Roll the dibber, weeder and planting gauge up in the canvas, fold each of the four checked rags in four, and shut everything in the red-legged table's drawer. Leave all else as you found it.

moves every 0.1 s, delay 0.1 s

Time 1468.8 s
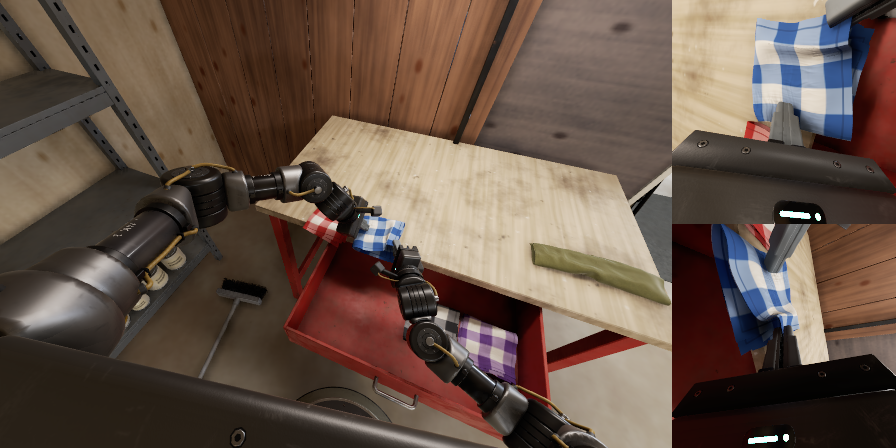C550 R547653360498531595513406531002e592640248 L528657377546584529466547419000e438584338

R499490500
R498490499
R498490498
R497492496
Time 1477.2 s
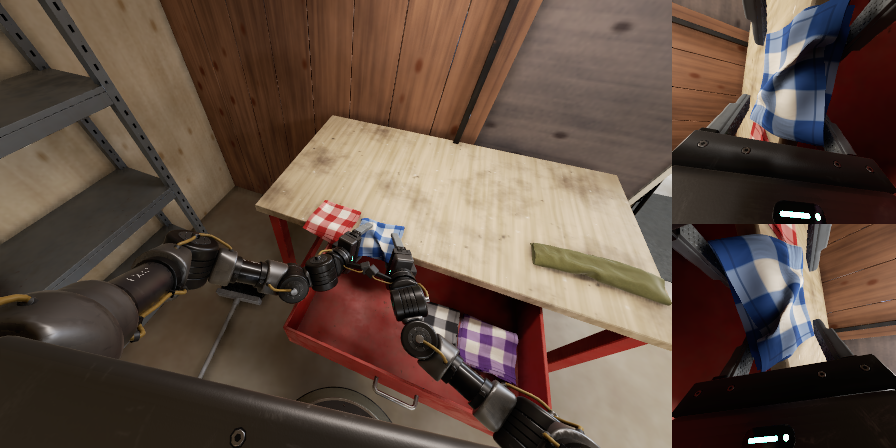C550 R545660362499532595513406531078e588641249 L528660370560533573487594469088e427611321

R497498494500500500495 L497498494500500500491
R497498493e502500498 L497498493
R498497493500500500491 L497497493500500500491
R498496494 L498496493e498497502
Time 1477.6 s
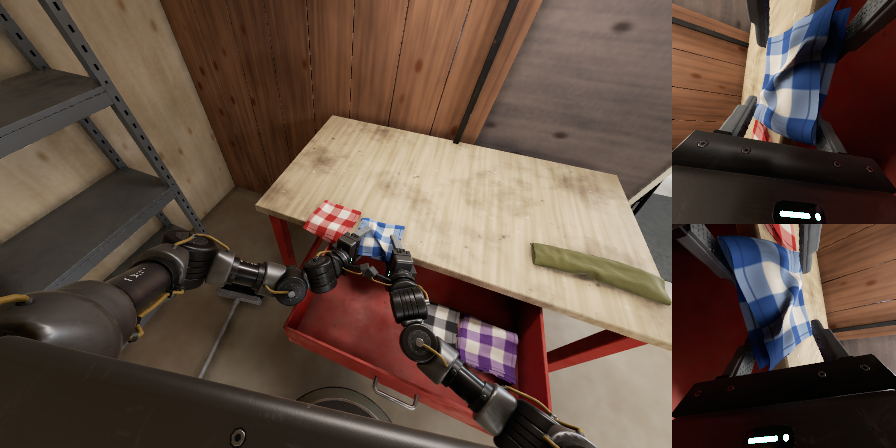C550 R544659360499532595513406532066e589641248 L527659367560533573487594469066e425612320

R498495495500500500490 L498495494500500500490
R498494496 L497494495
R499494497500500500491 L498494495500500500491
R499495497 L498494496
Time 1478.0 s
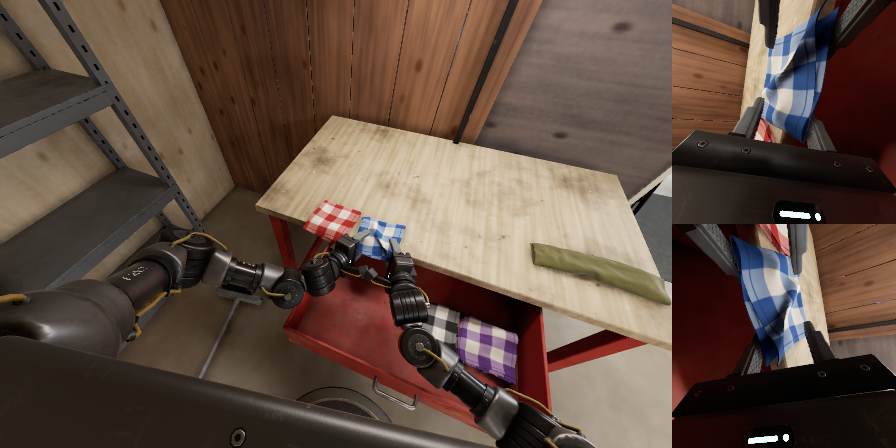C550 R543657358499532595513406532047e589641247 L526657365560533573487594468047e424610321

R499496498 L499495497
hold
R500499499 L500499499
hold
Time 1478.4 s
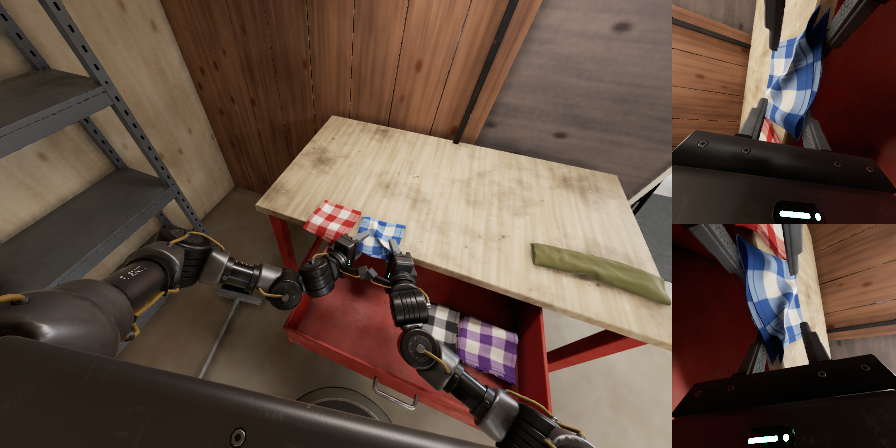C550 R543656357499532595513406532045e589641246 L525655364560533573487594468044e423610321

R500500500500500500496 L500500499500500500496
R500499500
hold
L500499500
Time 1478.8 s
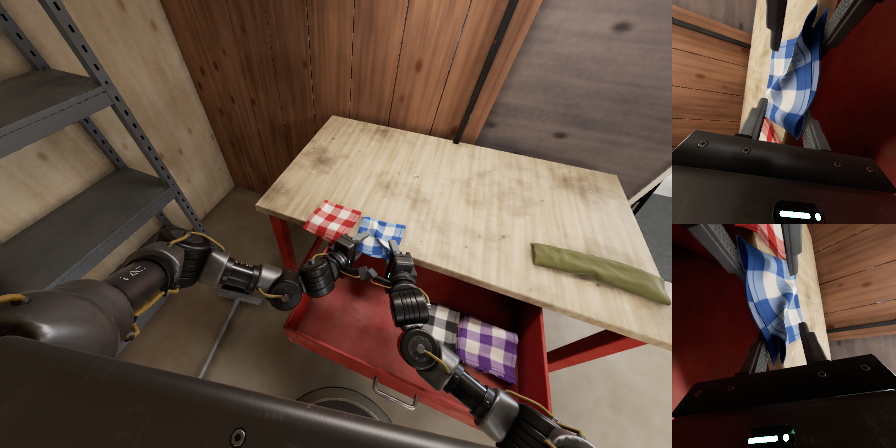C550 R543655357499532595513406532041e589641246 L525655363560533573487594468044e423610321

R500500499
hold
hold
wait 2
R500501500500500500497 L500501499
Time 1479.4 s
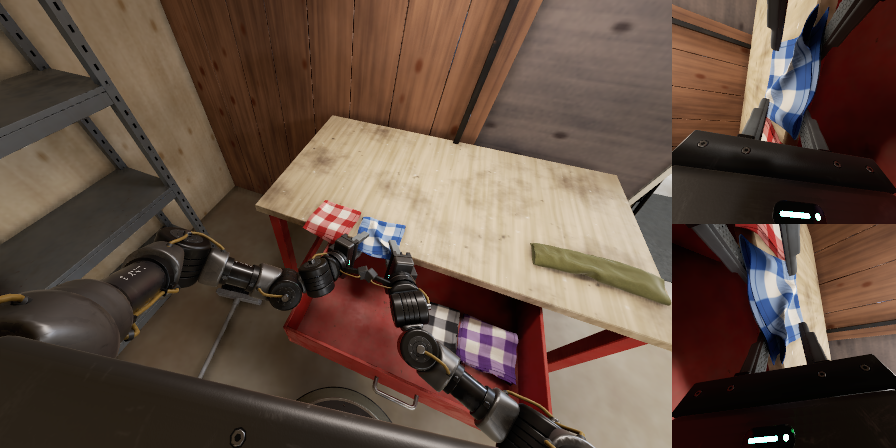C550 R543655357499532595513406532041e589641246 L525655363560533573487594468040e423610321

L500501499500500500491
R499502499500500500495 L499502498
R499502498500500500488 L499502499500500500485
R499503497 L499503498
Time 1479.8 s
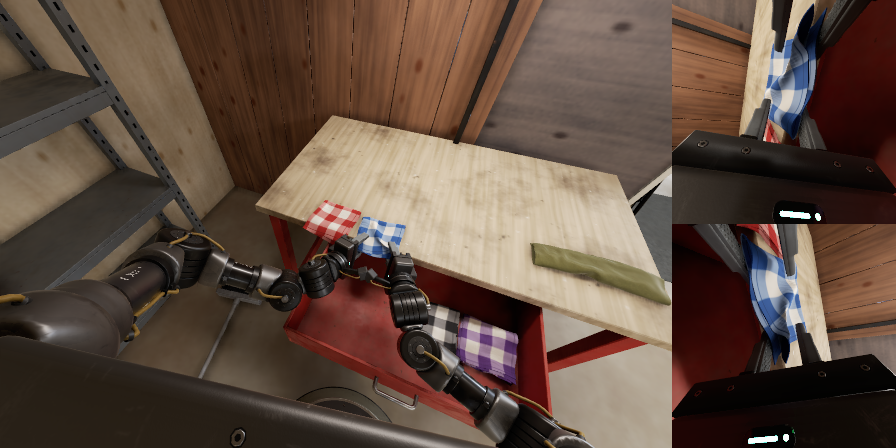C550 R543656356499532595513406532026e588641246 L525656363560533573487594468025e423611320

R499503498500500500493 L500503498500500500494
R499503498 L500503498
R499503498500500500493 L499503499500500500492
L499503499
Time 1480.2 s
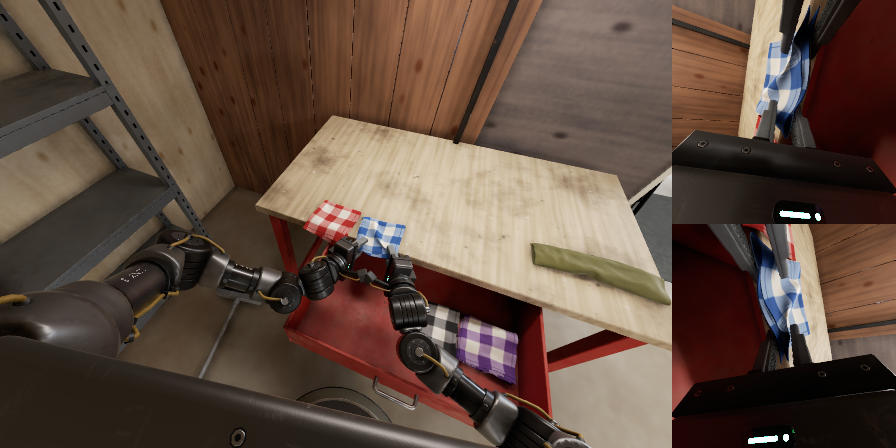C550 R542657356499532595513406532012e588642245 L525657362560533573487594468011e423611320

R499502499500500500497 L499503499500500500497
R499503499 L500503499
R500503499500500500495 L499503499500500500495
R500503499 L499503499
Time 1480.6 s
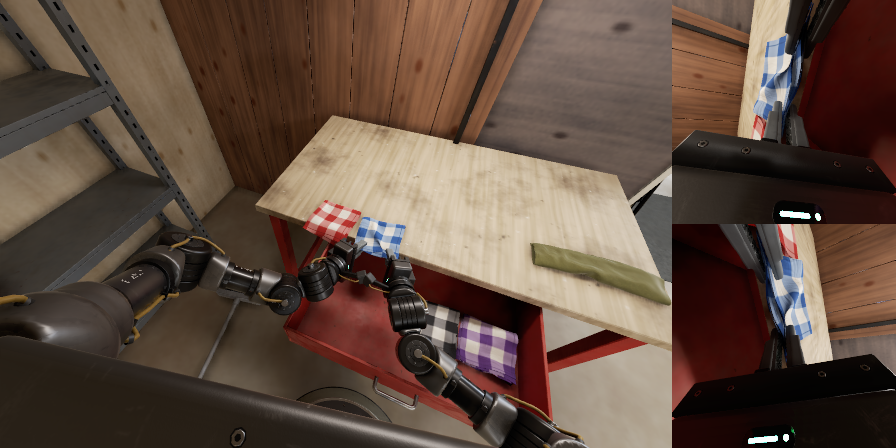C550 R542658356499531595514406531005e588642245 L525658362560532573487594469004e424612319

R499505498 L499505498
hold
R500505499 L499505499
hold
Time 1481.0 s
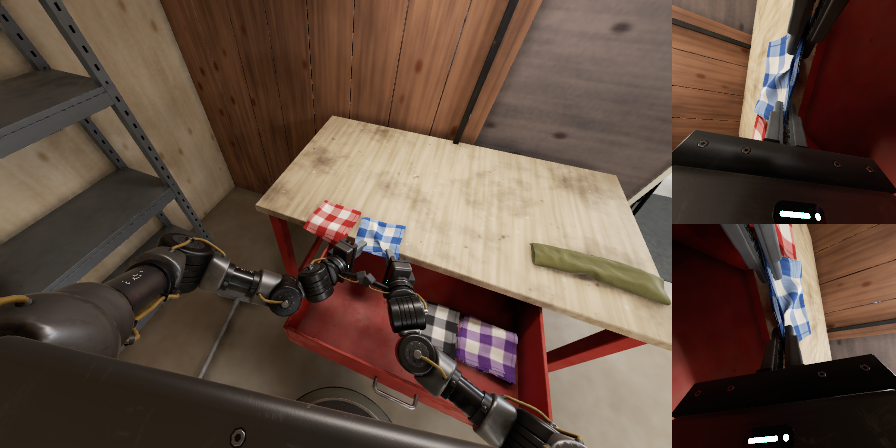C550 R542658355499530595514406530005e588642245 L525658362561531573488595470004e424613319

hold
hold
R500505499 L499505498
hold
hold
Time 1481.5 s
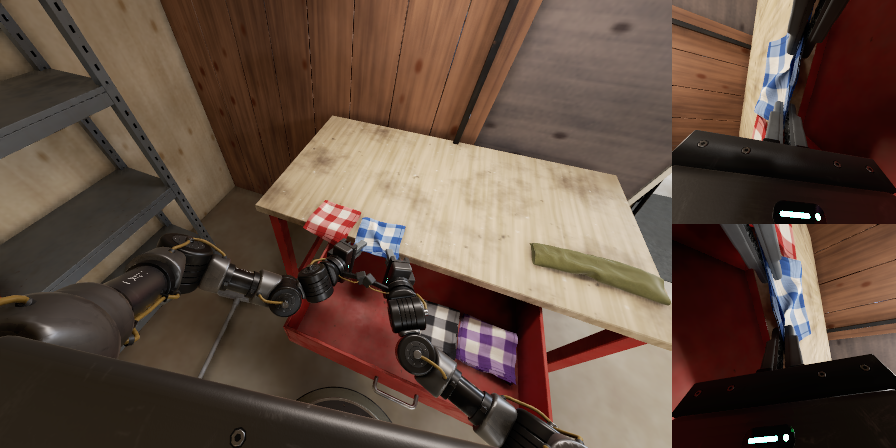C550 R542658355499530595514406530005e588642245 L525658362561531573488595470004e424613319

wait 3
R500502499 L500503499
R500499499497500500500 L500499499497500502500
R501493499496500500500 L501493499
R502486499496500501500 L502485500497500502500
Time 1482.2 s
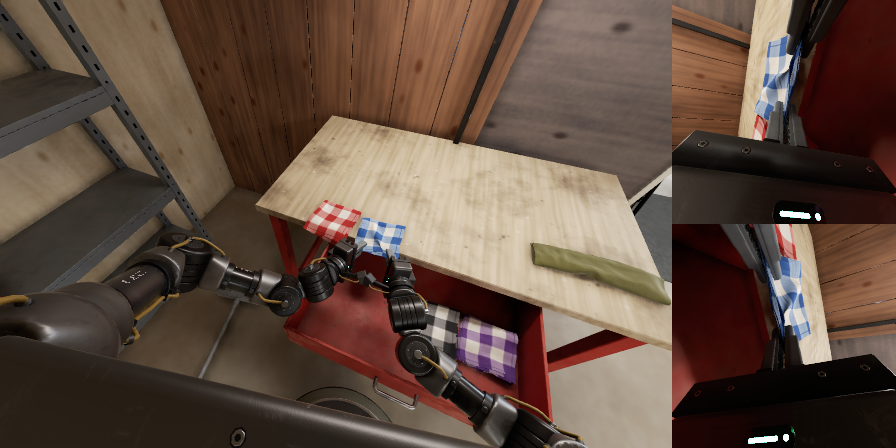C550 R542657355499533595513406532005e588642245 L525657362560533573487594468004e423612320

R504478499497500501500 L504477500496500502500
R505473499497500502500 L505473500496500502500e497481514
R506471498496500502500 L506471499496500501500e498481514
R506471498496500502500 L506471498496500501500e499482512
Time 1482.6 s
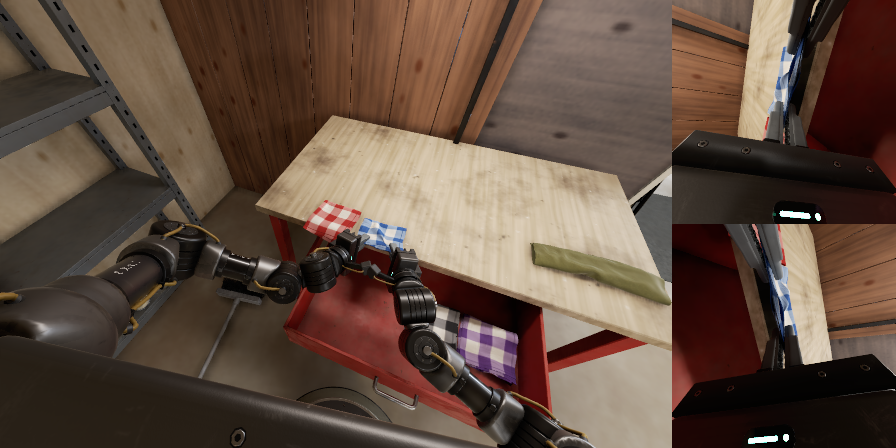C550 R544647354498537593516408537005e590641247 L527646361559539571485592463004e422605325

R507472497497500501500 L507472497496500501500e500484511
R508472495497500501500 L508472495497500502500
R508474493497500501500 L508475493497500502500
R508478491496500502500 L508477491497500501500
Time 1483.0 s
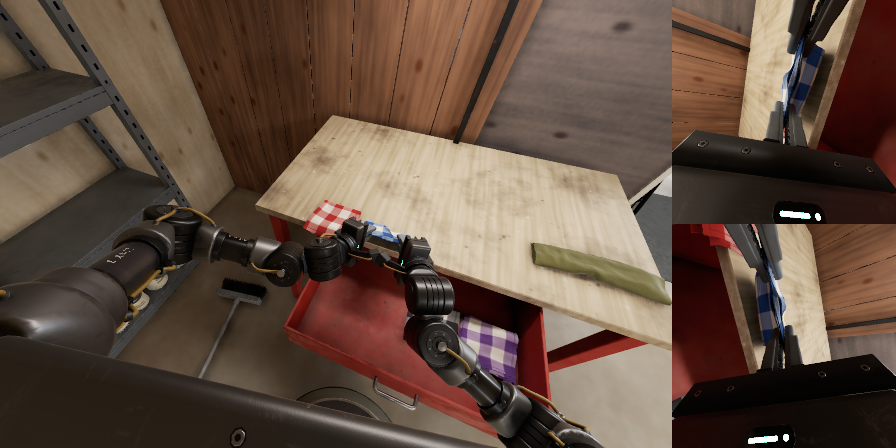C550 R547635352497542591517411541005e590640250 L530635359558543569483589459004e422599329

R507484488496500502500 L507484488496500501500
R506489486497500501500 L507489485497500501500
R506495483497501501500 L506494483497500502500
R506499481497501501500e487504491 L506498482496500502500e508504499
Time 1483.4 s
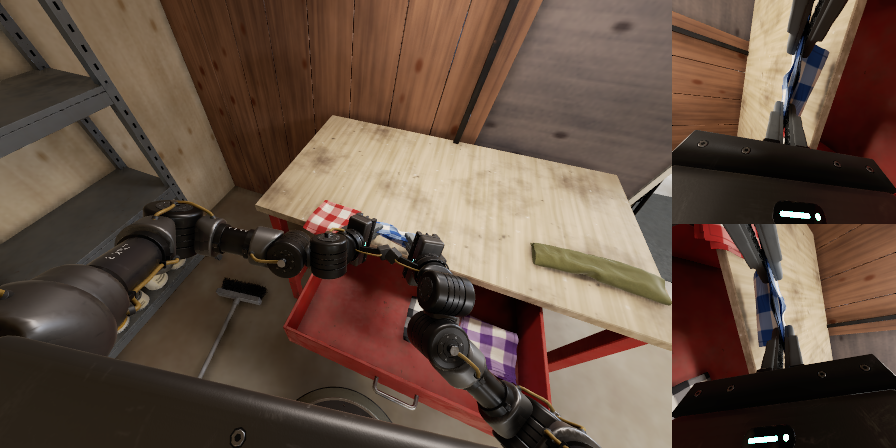C550 R550630346496546589519413546005e587641248 L533630354557547567481587455004e425599329

R505502482497500501500e492503490 L505503482496500501500e508506497
R505507485496500501500 L505508484496500501500e507510495
R506513489495500502500 L506513487496500502500
R506516492495500502500 L506516491496500502500
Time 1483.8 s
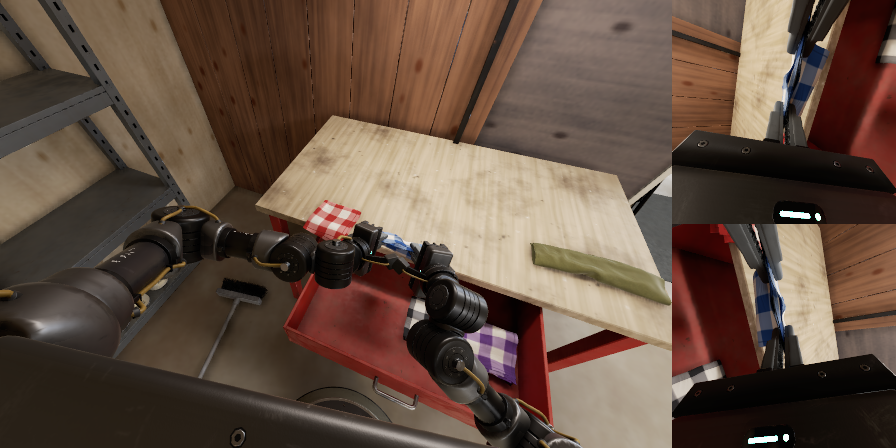C550 R552632340495550586521416550005e586642245 L535632347556552564479584450004e428602328

R507521495495500502500 L506521494495500502500
R506523497495500502500 L506524497494500502500
R506524498495500503500 L506525498494500502500
R505524498495500503500 L506525499495500502500
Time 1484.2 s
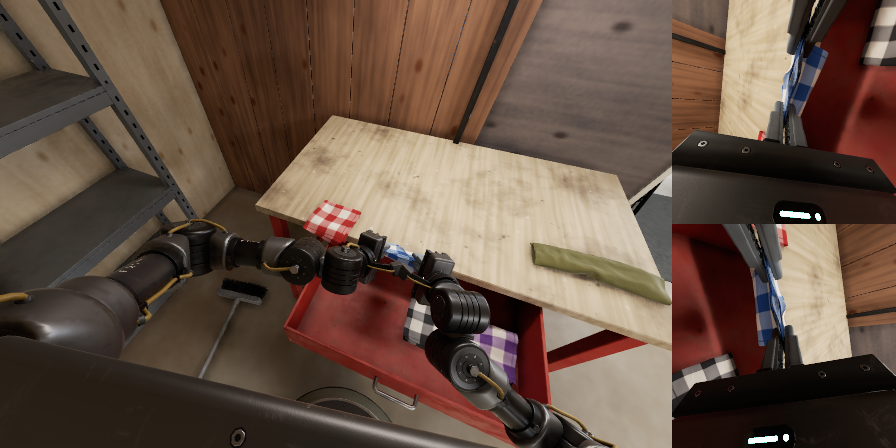C550 R555642339494556583523420555005e602638242 L537642346555558560477580444004e430609323

R505524499495499503500e538482500 L505524500495500503500
R504523501494499502500e529485501 L505523502495500503500
R503522503494499502500e519489501 L504522503494500502500
R503522504494500503500e510494501 L503522505494500502500
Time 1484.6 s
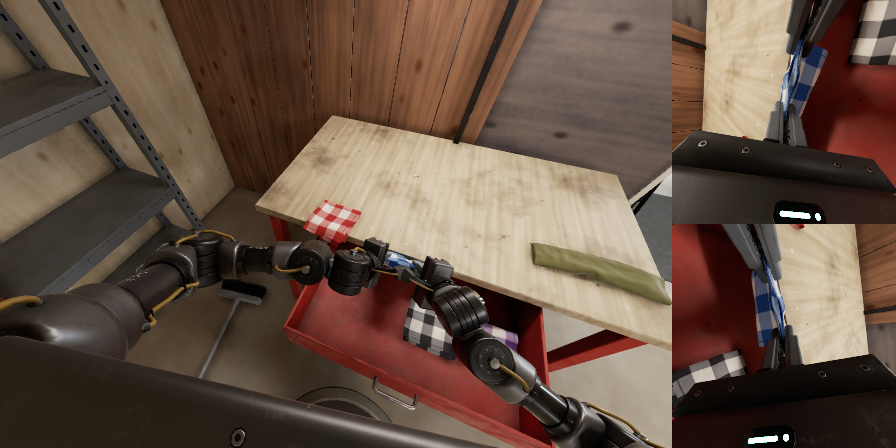C550 R557651340492562578525425561005e614632242 L540651346553564556474575439004e433613320

R502521504494500503500 L502521505495500502500
R502520504495500502500 L503520505495500502500
R502520503495500502500 L502519503495500502500
R501519500495500502500 L501518501495500502500
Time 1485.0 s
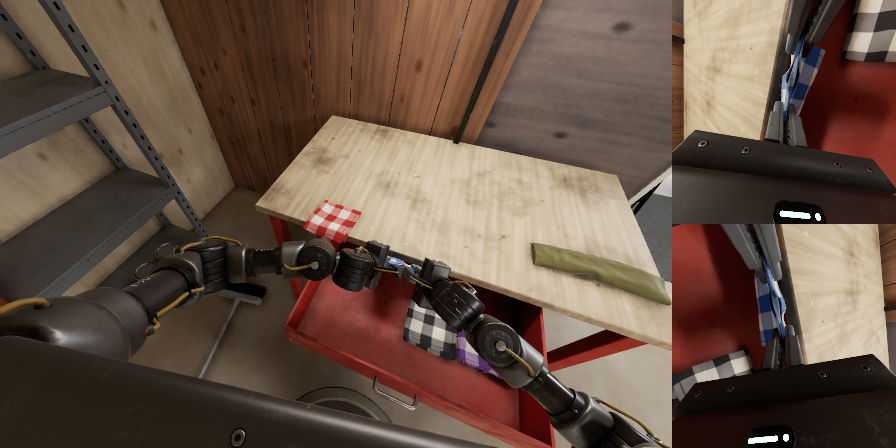C550 R558660341491567574528431566005e614632243 L541660348551569551472569433004e436616318

R499516497495500503500 L499516498495500502500
R497514494495500502500 L498514495495500502500
R496513492494500502500 L497513492495500502500
R496513490494500502500 L496513490495500503500
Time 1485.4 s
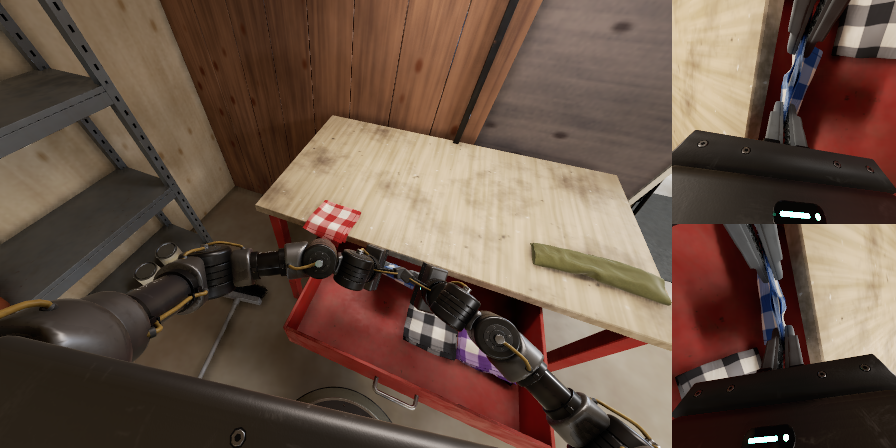C550 R557666339488572569530436571005e613633242 L540666347549574546471564429004e437618316

R496514489494500503500 L495513489494500503500
R495514489494500503500 L495514489493500503500
R495515489493499503500 L495515489493500503500
R495515489492500503500 L495515489493500503500
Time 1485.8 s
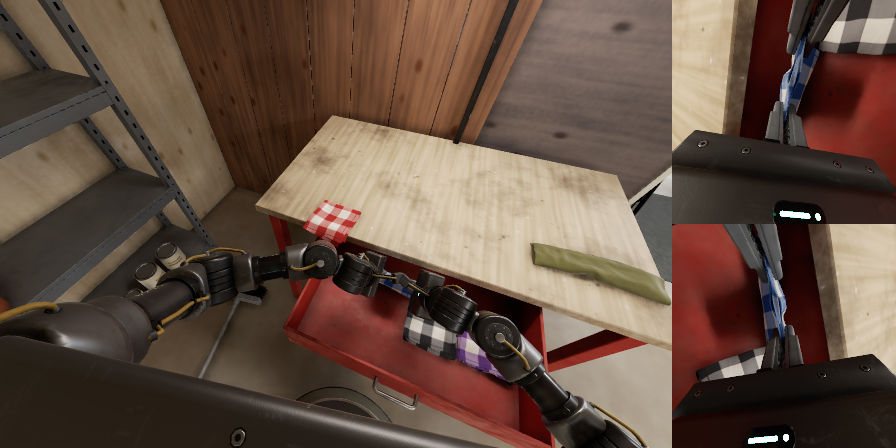C550 R556672335485577562532444576005e610635241 L538672342546580539468556423004e439621313

R495516488492500503500 L495515488492500503500e505503496
R495516487492500503500 L495516487492500503500
R495516487492500503500 L495516487492500504500
R494516487492500503500 L494517487493500504500
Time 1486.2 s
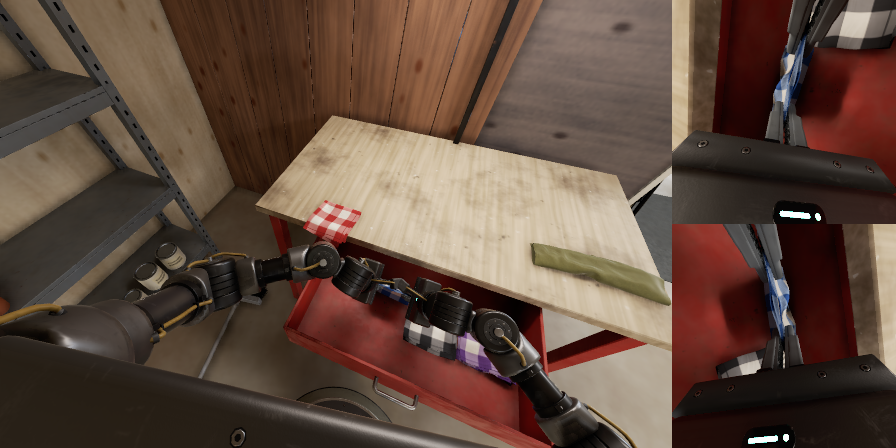C550 R554679330482582554534454582005e607636240 L536679337542585530466546418004e441623311

R494516488493500503500 L495515488493500503500
R494515487493500503500 L495515487493500503500
R495514487493500503500 L495514488493500503500
R495513488493500503500 L495513488493500503500
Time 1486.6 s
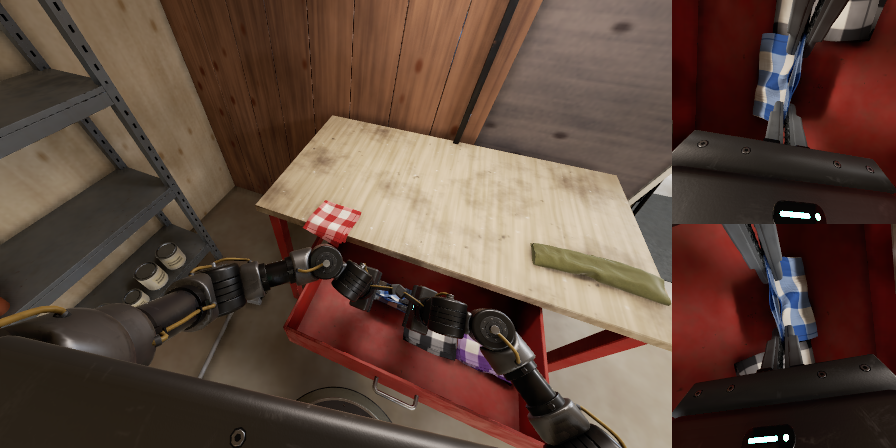C550 R551685325478586546536464586005e604638240 L534685332539590522464536414004e442624309

R495512489493500503500 L495512489493500503500
R495511489493500502500 L495511489494500503500
R496510490494499502500 L496510490495500502500
R497508492496499502500 L497508492495500502500
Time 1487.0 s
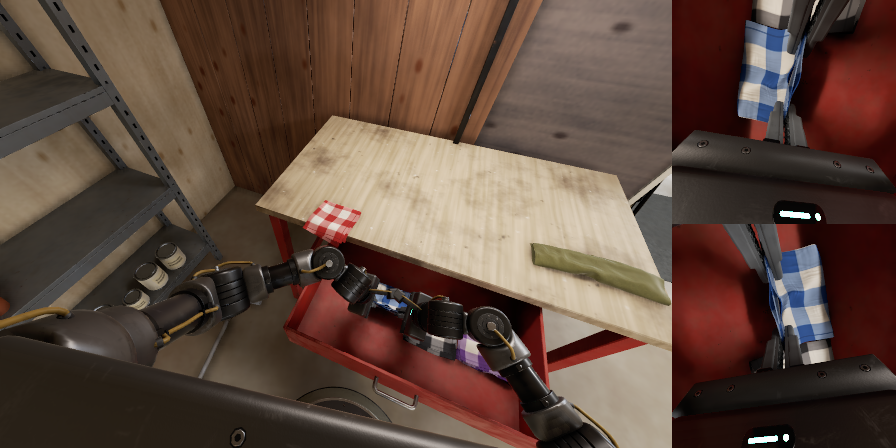C550 R549689320475589537537473589005e602638241 L532689327535592514463528411004e444625307

R498505495497500501500 L498505495
R499503497498500501500 L499503497498500501500
R499502499 L499502498
R500501499
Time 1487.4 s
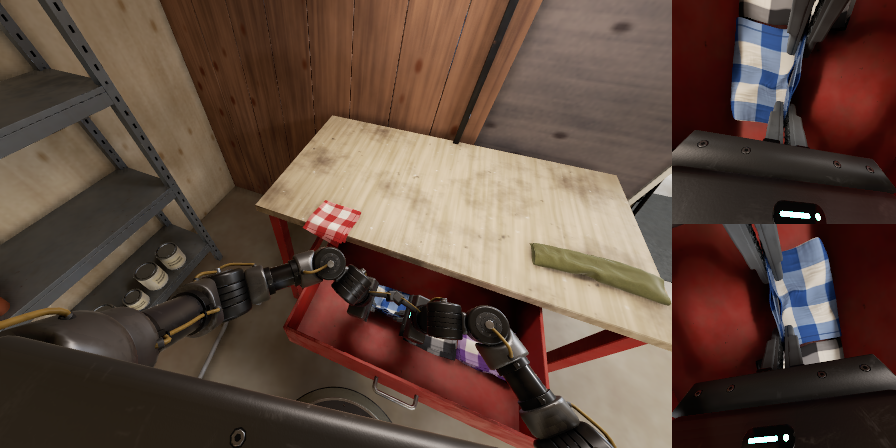C550 R549691319474590535537476590005e602638241 L532691326534593511463524410004e445626307

hold
hold
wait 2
R499500499500500500510 L499500499499500500510
R499500498499500500505 L499500498499500500505
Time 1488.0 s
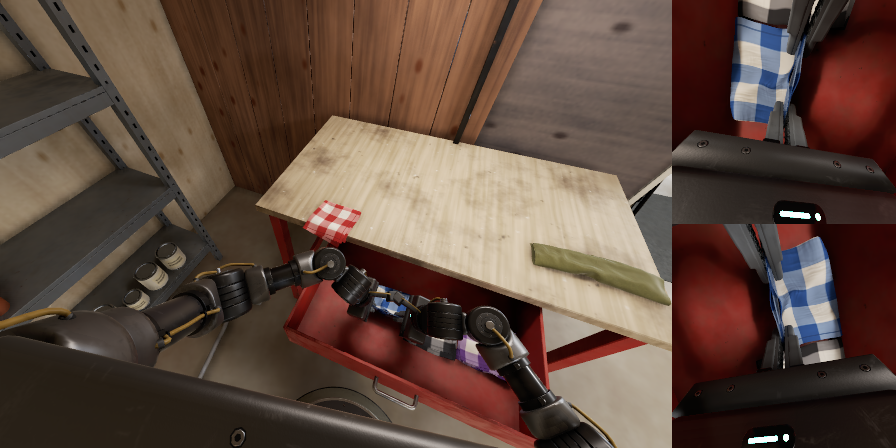C550 R549691319474590535537476590005e602638241 L531691326534593511463524410007e445626307

R499500497499500500513 L499500497499500500510
R499500497 L499500497
R498500496499500500511 L498500496499500501516
R498500495 L498500495
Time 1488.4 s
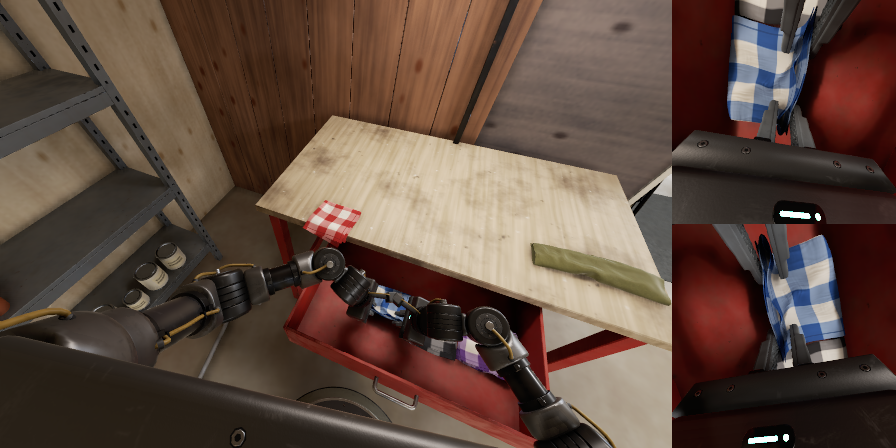C550 R548691317474590534537477590026e602639240 L531691324534594510463523410025e445626307

R498500495500500501508 L498499495500500500508
R498500494 L498500495
R497499494500500500500 L497500494
R496499493 L497500492
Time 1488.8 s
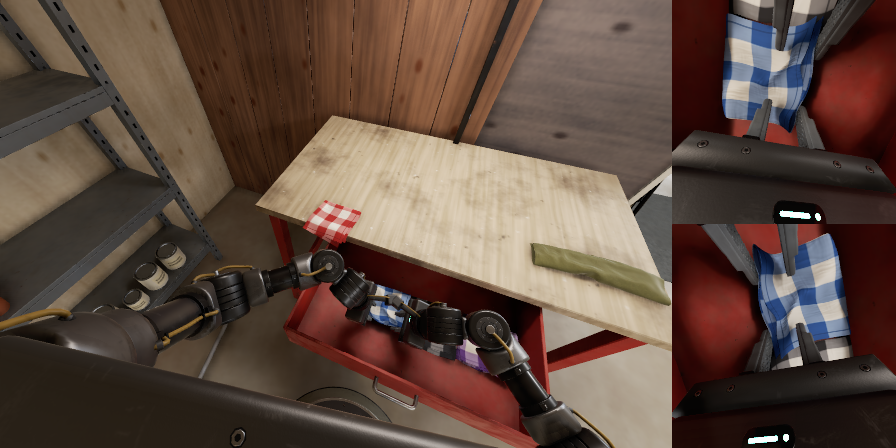C550 R547691315473590534537477590034e602639239 L530691322534594510463523410033e443627306

R496500492 L496500491
R496500490 L496500490
R496499489500500500503 L496499490500500500503
R495499489 L496499489
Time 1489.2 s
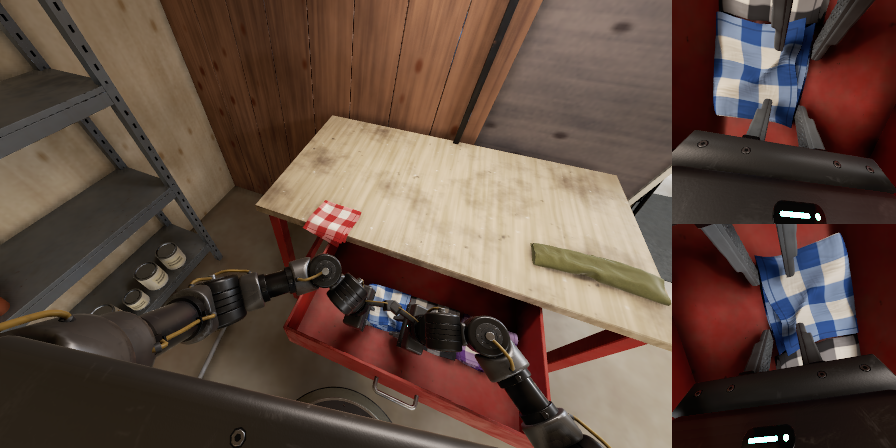C550 R546691311473590534537477590034e601639235 L528691318534594510463523410033e442628304

R495499490 L495499489
R496498491 L495497490
R497495492 L497494492
R498489495 L498490495
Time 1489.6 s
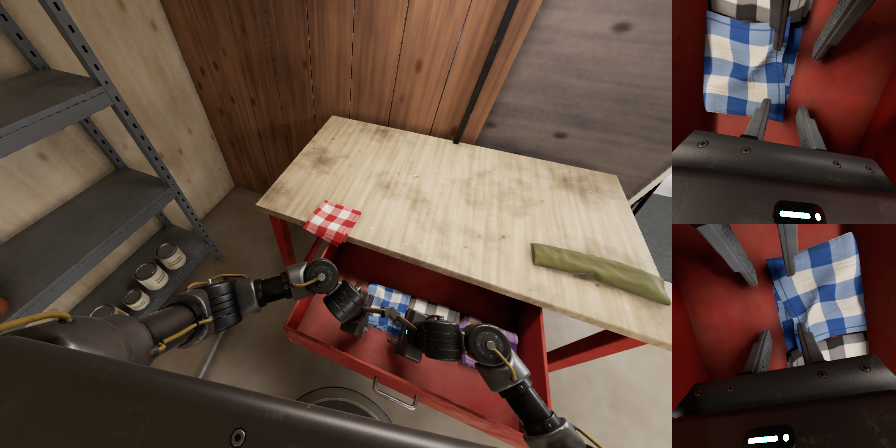C550 R544690307473590534537477590037e601640233 L527689314534594510463523410036e440629302

R499485498501500500504 L499486498501500500504
R501481504503500499500 L501481504503500499500
R504480509505500498504 L503479511505500498504
R508478516507500496500 L505477518507500497500
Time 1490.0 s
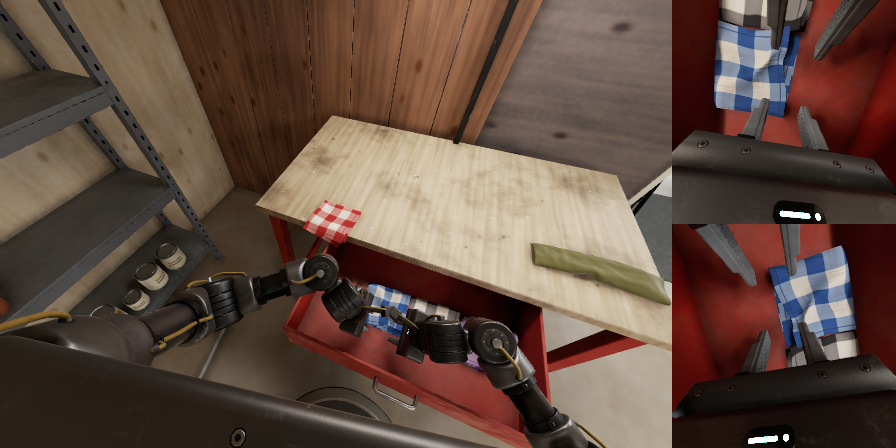C550 R545682308475589538537473589045e602639236 L527682316535593514463527411044e440628304

R510477521509500496505 L506478522509500496505
R511478523511500496500 L507478524511500495500
R510481520510500496500 L506480522510500496500
R507485514507500496500 L504485516507500497500
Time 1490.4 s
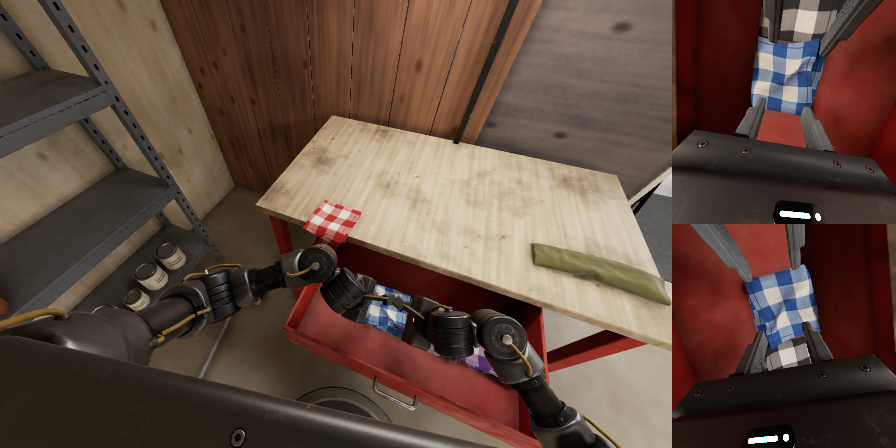C550 R549674317480585549535459584050e604638237 L529673325540588526465541416049e438626307

R505490510505500498500 L503491511505500498500
R502495506 L501496506
R501498502
hold
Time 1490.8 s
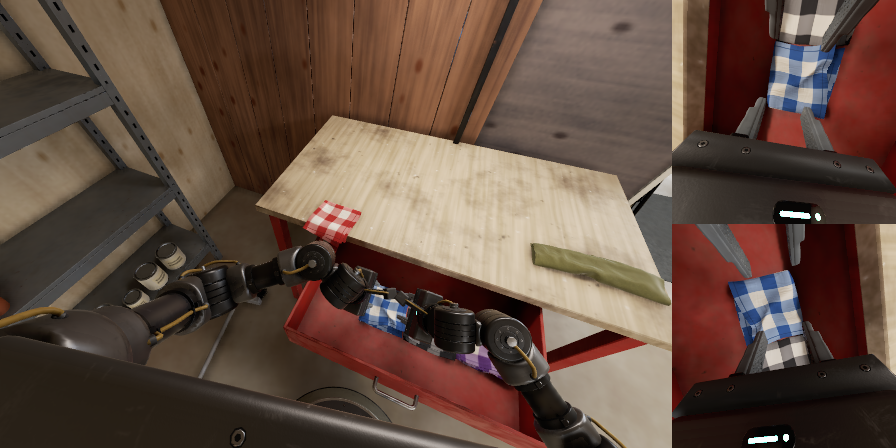C550 R550671320481583553534455583050e605638237 L530671328542586530466545418049e437625308

hold
B500500501
B500500510
B500500526
L499500500 B500500544
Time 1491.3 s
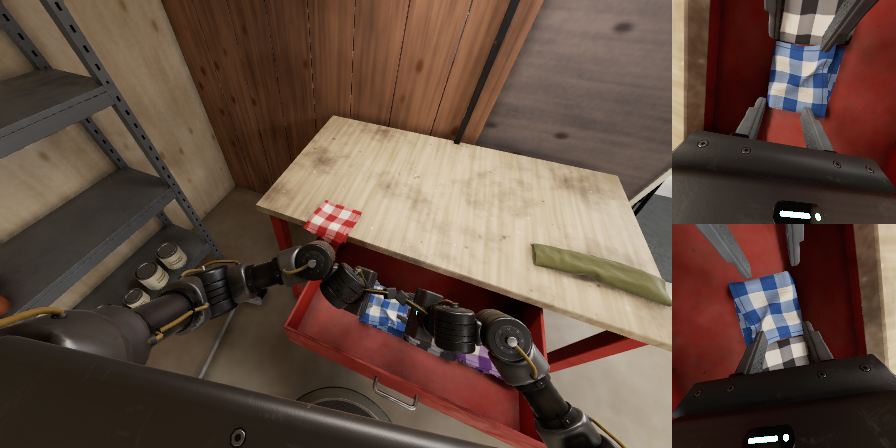C550 R550671320481583553534455583050e605638239 L530671328542586530466545418049e436625307

R498500500 B500500557
L498500500 B500500562
R499500500 B500500561
B500500553
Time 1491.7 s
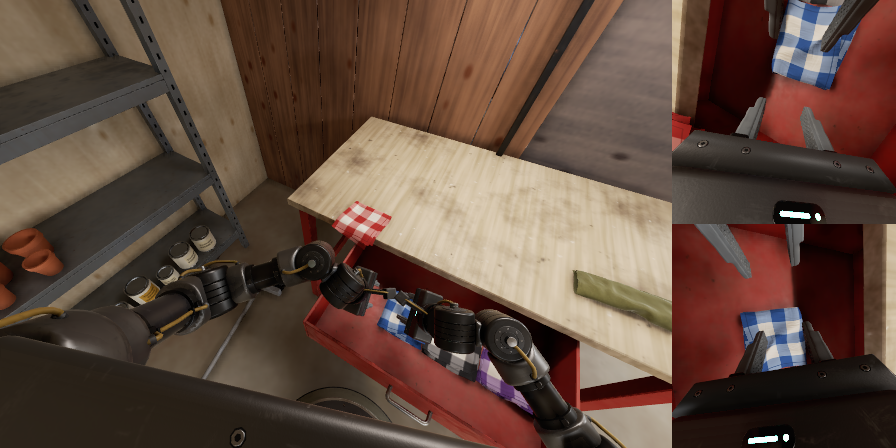C550 R550671319481583553534455583050e605638239 L530671328542586529466545417049e435625306

B500500542
B500500525
L501500500
R501500499
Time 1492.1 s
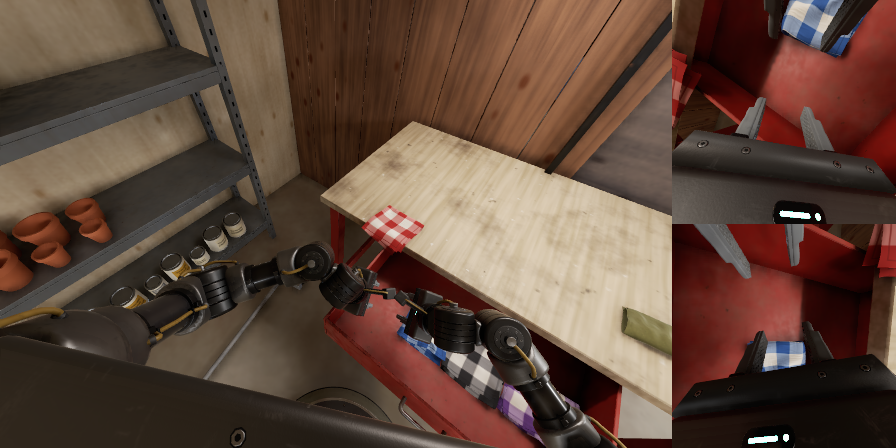C550 R550671320481583553534455583050e605638237 L530671328542586529466545418049e437625308

hold
R501499500
L500500500
hold
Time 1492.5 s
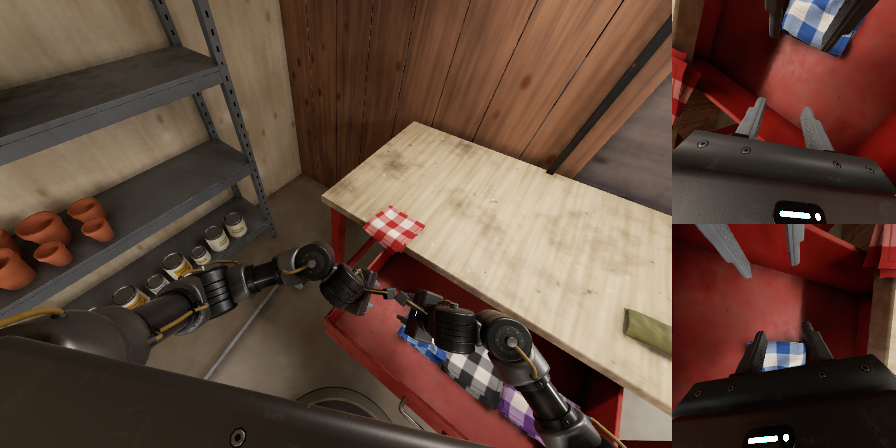C550 R550671320481583553534455583050e605638237 L530671328542586530466545418049e437625308

hold
hold
R500498501501501500500 L501497502501501500500
R500495503503502500504 L502494505503502501504
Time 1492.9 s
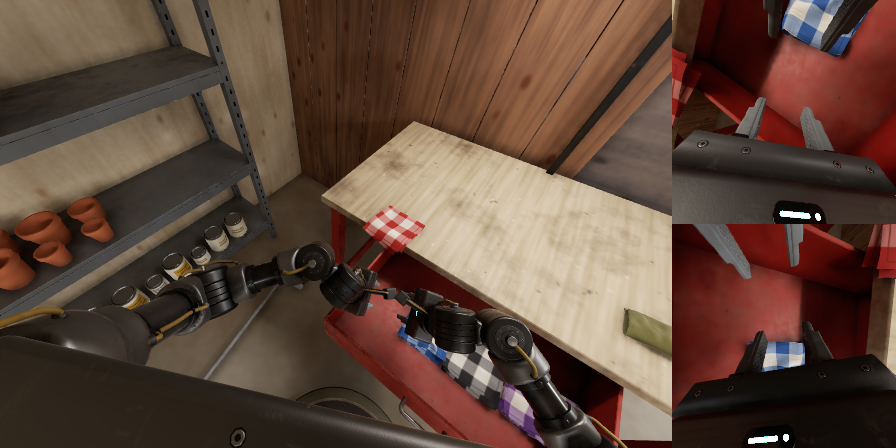C550 R550671320481583553534455582050e605638237 L530671328542586530466545418049e437625308

R500491506506504501500 L504488509506504501500
R500488508508506501507e502501476 L505484512509505502508
R500486509510506501500e500502477 L505481515510505502500
R501486509510506501500e498502483 L505481515510505502500
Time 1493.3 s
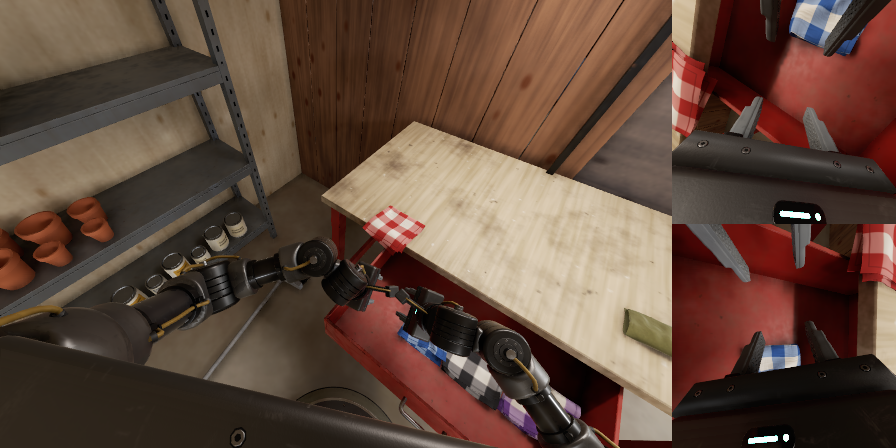C550 R549667322484578561540449576057e605638230 L532666332542584535460552424057e439622312

R503487510510506501504e494503490 L504482516510505502503
R503487513511506500500e487505497 L503482521511505501500
R501488516513506499504e480507501 L500483526513504500504
R500492521513505496500 L493487531513502499500
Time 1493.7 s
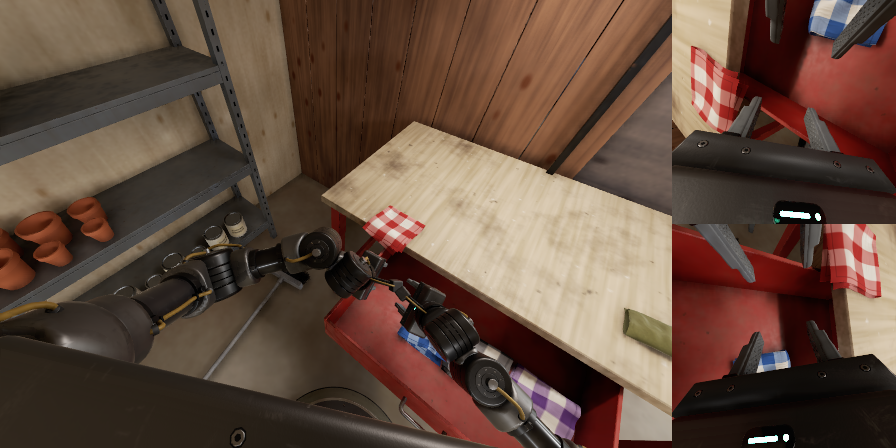C550 R550662327488568572546439565065e601640228 L533658340543578545454562436064e437616318

R498496524512503494504 L488491534513500497504
R496499526511501492500 L484495537512498495500
R496500526511501492504 L483498538512497493504
R497501525511500491500 L485501536512498492500
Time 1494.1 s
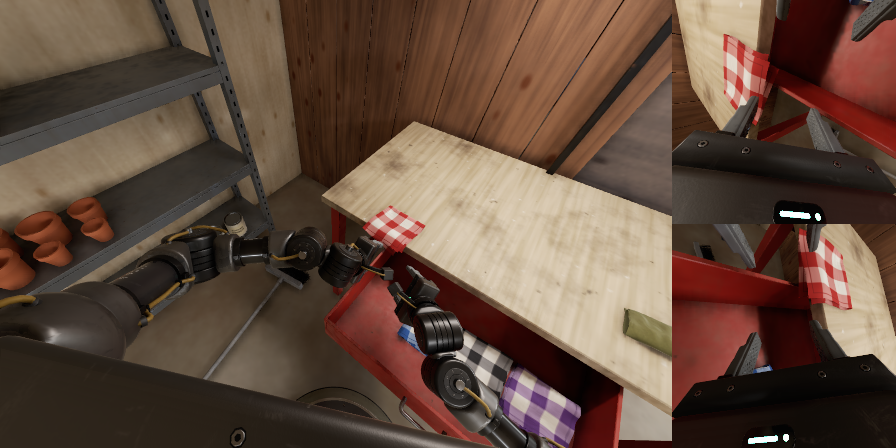C550 R549660337496556583542426552073e592643232 L529655354546567558458574448072e426607324

R498502524511500491504 L489504532513498492504
R502502522512500491500 L495507526513498491500
R504502519512500491503 L501510521513499490503e509506498
R506502516511500491500 L506512516512500491500
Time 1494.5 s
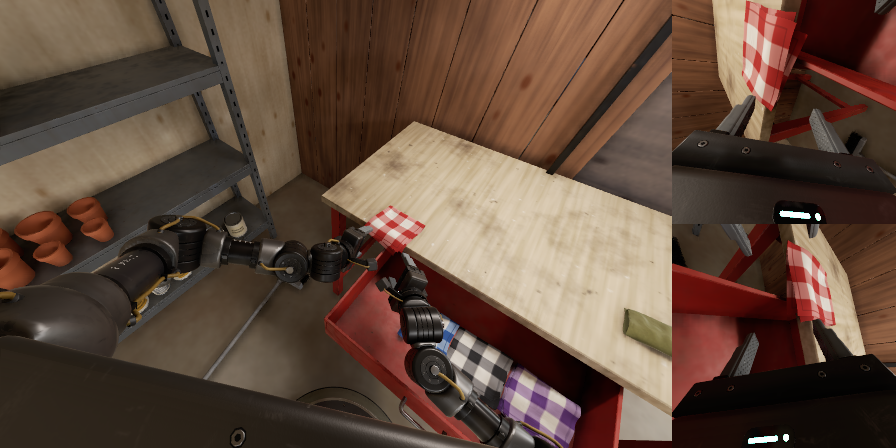C550 R549661346502541591532413539080e589643236 L525657366551551570468586461079e425605325

R505502514510500492500 L507511512510500492500
R504501510507500494500 L506508507507500494500
R502501506504500496500 L503504504505500496500
L502502501503500498500
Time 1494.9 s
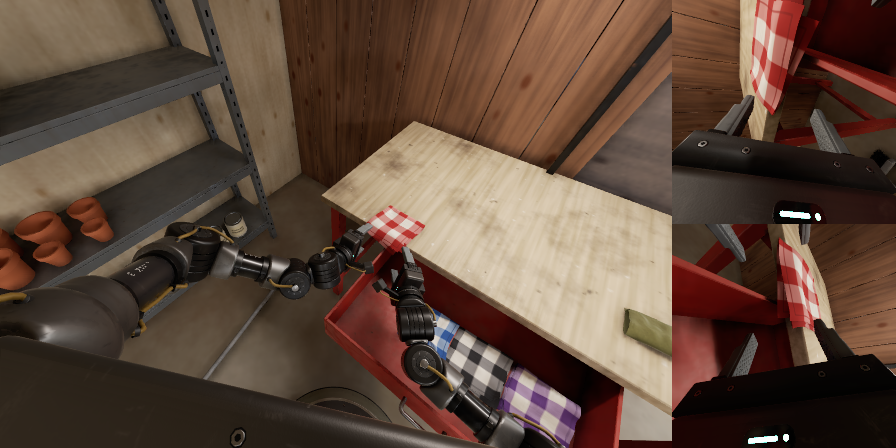C550 R551662352506530595522407528080e588643238 L527661371555536575477593472079e429610322

hold
hold
hold
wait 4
R499499502 L500499501
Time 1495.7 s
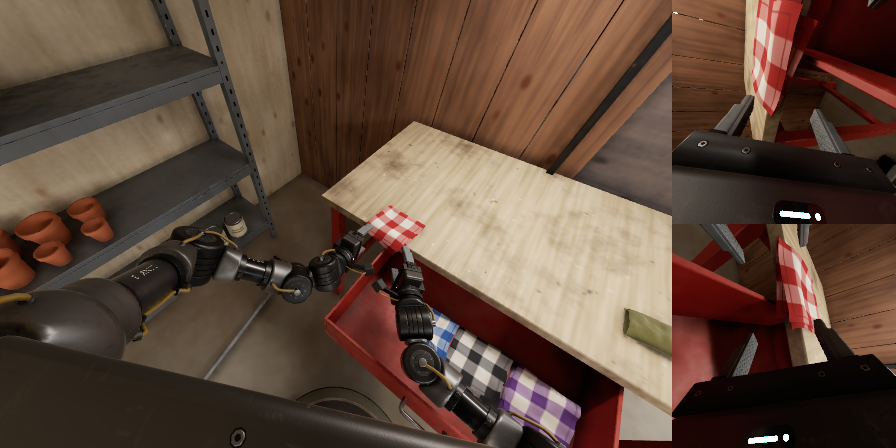C550 R551662352506529596522406527080e588643238 L528661371556534576478594474079e430611322

R497499505501500500497 L501498502500500500496
R494497509 L502497503
R492496511 L502496504500500500496
R492496512 L503495505
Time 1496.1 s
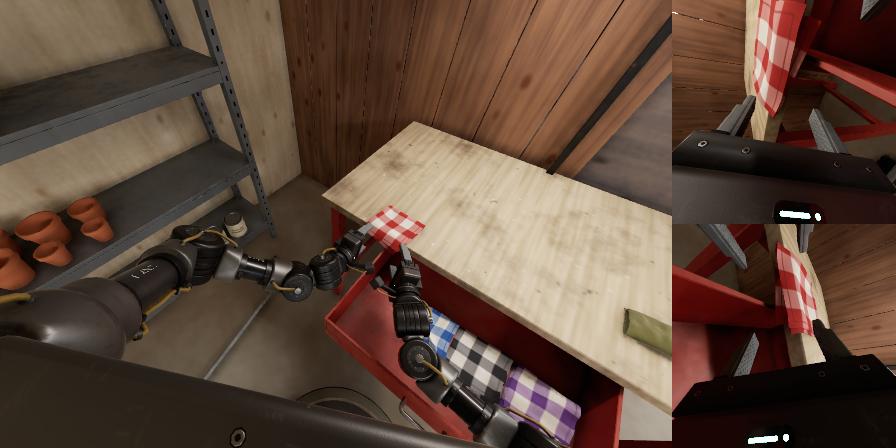C550 R549661355506528596522406526077e585643241 L528660372556534576478594474072e430610322

R493497512 L504496506
R498497512 L506497507
R502498512500500500497 L507498509500500500496
R505499512 L508498510
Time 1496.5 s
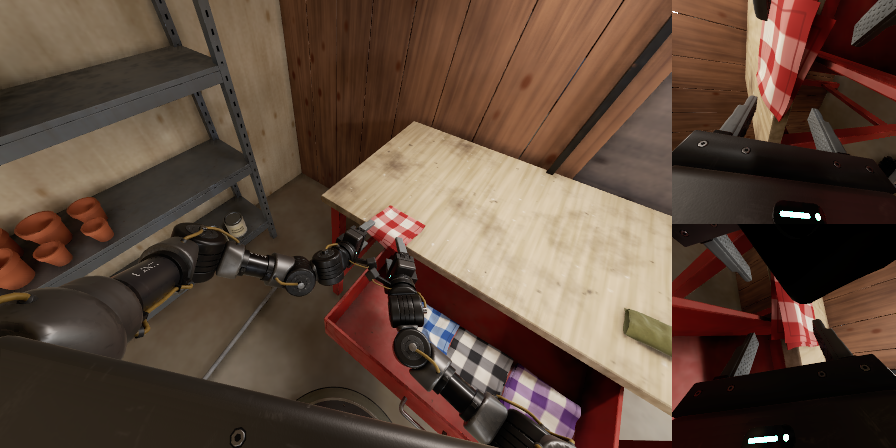C550 R548660360506528596522406526074e583642245 L530659375556534576478594474068e432609323

R506500512 L509499510
R507499512 L509499510
R506498511499500500490 L508499509500500500490
R504497507 L505497506
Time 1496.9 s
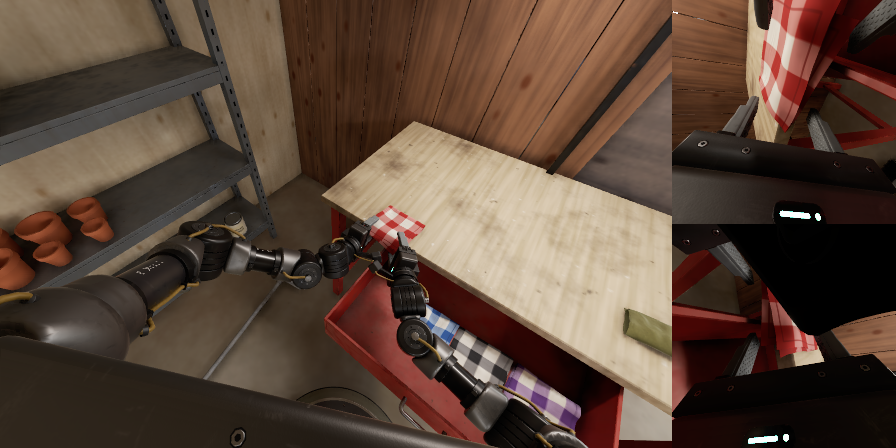C550 R550660365506528596522406527063e584641249 L534659380556534576478594474058e436608324

R502495503500500500489 L503495503500500500491
R500493500 L500494500
R499492498500500500491 L498494498500500500493
R498493498 L497495498
